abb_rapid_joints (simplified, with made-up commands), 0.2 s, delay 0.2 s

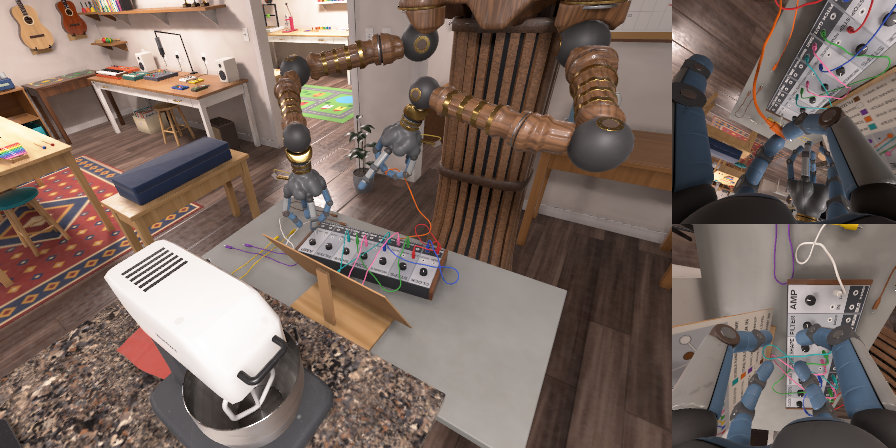R joints 58 84 -103 102 81 -77 -98, 673 -333 221, 2 2 -100, -80 59 0, 52, tips 0 -36 179, 36 0 179, 0 36 179, -36 0 179. L joints 20 77 -90 125 71 -77 6, 461 -166 330, 4 -38 -92, 15 92 -37, 4, tips 0 11 163, 125 0 172, 0 -12 163, -125 0 173. Torso joints 430. Base. Camera 1343 325 879, -62 -51 -59, -58 81 -9
T_ROB_R: MoveAbsJ [57.9,84.1,-102.6,102.0,81.2,-77.5,-97.9], v10, fine, tool0;
T_ROB_R: g_MoveTo 52.4;
T_ROB_R: Set_thumb [0.0,-36.3,179.3];
T_ROB_R: Set_index [36.4,0.0,178.9];
T_ROB_R: Set_middle [-0.2,35.7,179.1];
T_ROB_R: Set_ring [-35.9,-0.2,178.9];
T_ROB_L: MoveAbsJ [20.1,76.8,-89.7,125.0,71.0,-76.6,6.2], v10, fine, tool0;
T_ROB_L: g_MoveTo 3.7;
T_ROB_L: Set_thumb [0.0,10.9,162.7];
T_ROB_L: Set_index [124.8,0.1,172.1];
T_ROB_L: Set_middle [0.3,-12.3,162.6];
T_ROB_L: Set_ring [-124.7,-0.1,173.0];
Set_torso [429.7];
Set_base [0.0,0.0,0.0];

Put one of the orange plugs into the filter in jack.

T_ROB_R: MoveAbsJ [57.9,84.1,-102.7,102.0,81.2,-77.4,-98.0], v10, fine, tool0;
T_ROB_R: g_MoveTo 52.2;
T_ROB_R: Set_thumb [0.0,-36.1,179.2];
T_ROB_R: Set_index [36.2,0.1,179.3];
T_ROB_R: Set_middle [-0.2,35.3,178.9];
T_ROB_R: Set_ring [-35.2,-0.4,179.0];
T_ROB_L: MoveAbsJ [38.9,72.3,-90.0,133.5,72.0,-74.4,13.1], v400, fine, tool0;
T_ROB_L: g_MoveTo 0.0;
T_ROB_L: Set_thumb [0.0,-8.1,145.7];
T_ROB_L: Set_index [122.5,0.1,174.3];
T_ROB_L: Set_middle [-0.7,16.6,134.6];
T_ROB_L: Set_ring [-122.3,-0.1,174.3];
Set_base [0.1,-0.1,0.0];
